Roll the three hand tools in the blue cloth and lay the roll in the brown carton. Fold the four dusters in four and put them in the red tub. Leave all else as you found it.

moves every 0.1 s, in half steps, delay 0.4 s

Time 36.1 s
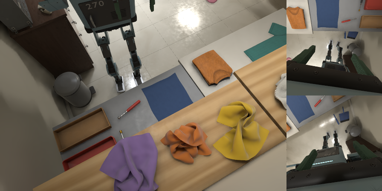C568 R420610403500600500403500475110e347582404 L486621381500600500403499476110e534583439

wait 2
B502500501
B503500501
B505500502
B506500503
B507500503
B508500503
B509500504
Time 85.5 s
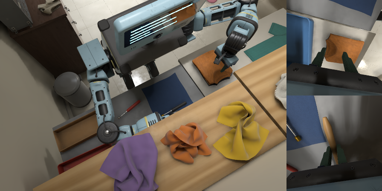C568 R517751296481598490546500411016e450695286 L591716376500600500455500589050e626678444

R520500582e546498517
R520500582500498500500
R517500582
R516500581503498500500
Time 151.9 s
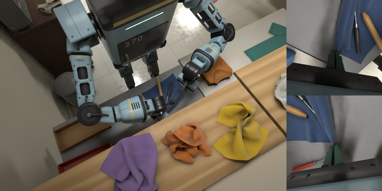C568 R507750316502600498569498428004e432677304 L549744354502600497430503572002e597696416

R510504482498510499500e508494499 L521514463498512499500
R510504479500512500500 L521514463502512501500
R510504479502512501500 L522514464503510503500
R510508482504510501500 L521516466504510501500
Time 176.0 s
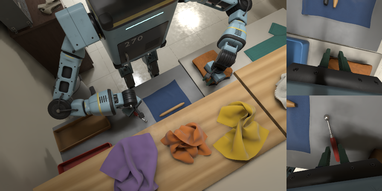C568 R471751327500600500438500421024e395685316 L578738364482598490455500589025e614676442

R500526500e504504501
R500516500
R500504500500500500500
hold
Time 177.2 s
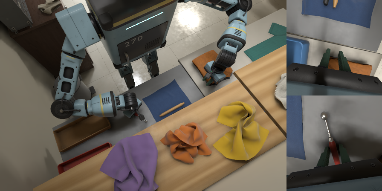C568 R471760327500600500438500421025e396688317 L578738364482598490455500589025e614676442

hold
R500500500500500500496
hold
hold
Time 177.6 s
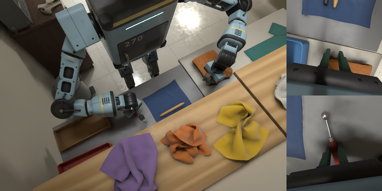C568 R471760327500600500438500421021e396688317 L578738364482598490455500589025e614676442

hold
R514468502
R529442506500498500500
R535454508500486500500
R536482510502472501500
R539494509502466501500
R542496512500466500500
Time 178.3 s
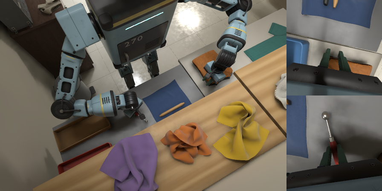C568 R472758327500600500438500421018e397688317 L578738364482598490455500589025e614676442

R544498513500466500500
R545498512500466500500
R549498513500466500500
R549498513500466500500e555496491
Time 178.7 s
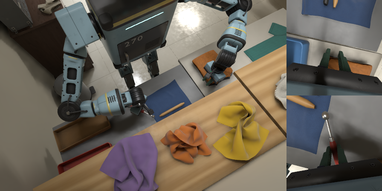C568 R482751329499600500456500410018e405688314 L578738364482598490455500589025e614676442

R549498513500466500500e555494491
R552498512500466500500
R554500514500466500500
R555500512501468498500
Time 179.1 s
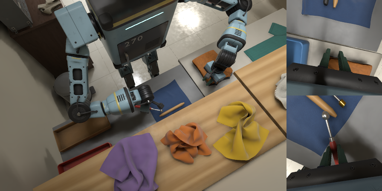C568 R492751332499600500481500402018e416689312 L578738364482598490455500589025e614676442

R559502513501468498500
R565504513500466500500
R568506513498466499500
R563514511498468499500
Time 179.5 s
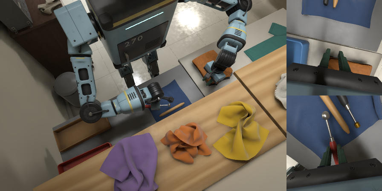C568 R503750335499600500507500400018e429688311 L578738364482598490455500589025e614676442

R547528506500472500500
R528538500500478500500
R513528500500488500500
R503510500
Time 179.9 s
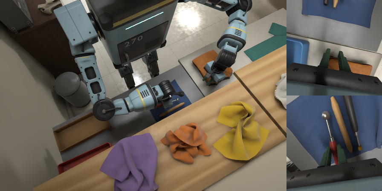C568 R518752338500600500532500405018e443688313 L578738364482598490455500589025e614676442

hold
hold
hold
R500502500
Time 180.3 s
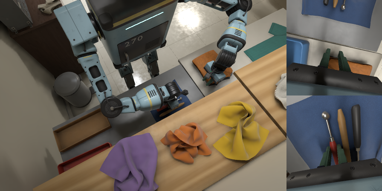C568 R523758338499600500545500411018e451689316 L578738364482598490455500589025e614676442

hold
R500504500
R500504500
R500504500
R500504500
R500504500
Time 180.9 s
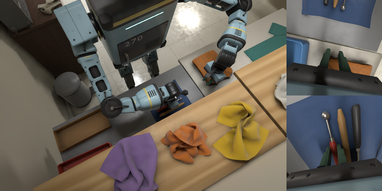C568 R523758338499600500545500410018e451689316 L578738364482598490455500589025e614676442

R500504500
R500504500
R500500500
hold
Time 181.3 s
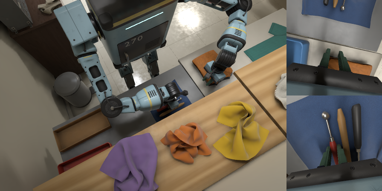C568 R523759338499600500544500410018e451689316 L578738364482598490455500589025e614676442

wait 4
R500500500500498500510
R500500500500498500507
hold
hold
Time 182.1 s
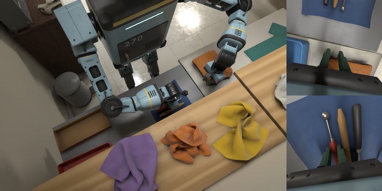C568 R523760338499600500545500410018e451690316 L578738364482598490455500589025e614676442

hold
hold
R500474500
R502450501500500497500
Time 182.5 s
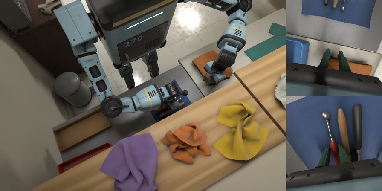C568 R523760338499600500545500411025e451690316 L578738364482598490455500589025e614676442

R502462501
hold
R500500500
hold
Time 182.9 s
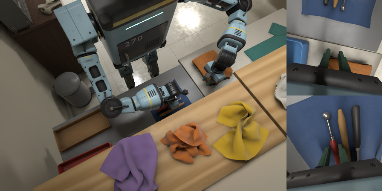C568 R523756338500600500545500411025e451689316 L578738364482598490455500589025e614676442

R501500498500498500540
R506500490500498500540
R513500482500500500540
R515500479500500500540
R515500479500500500540
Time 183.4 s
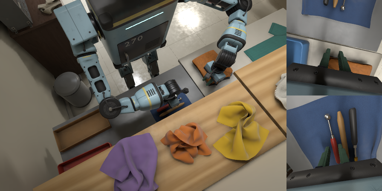C568 R523753338500600500545500411025e450687314 L578738364482598490455500589025e614676442

R514500478500500500531
R514500478
R509500486
hold
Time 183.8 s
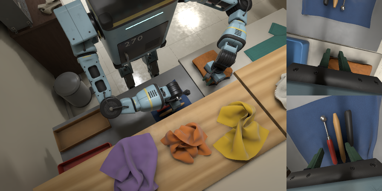C568 R526753335500600500546500411072e451686314 L578738364482598490455500589025e614676442

hold
hold
R500504500
R500510500
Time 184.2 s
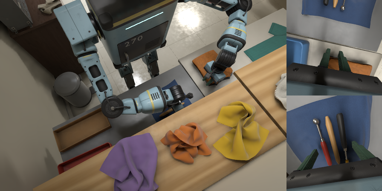C568 R528753331500600500546500411103e453685314 L578738364482598490455500589025e614676442

R500512500
R500512500
R500512500
R500512500
R500512500
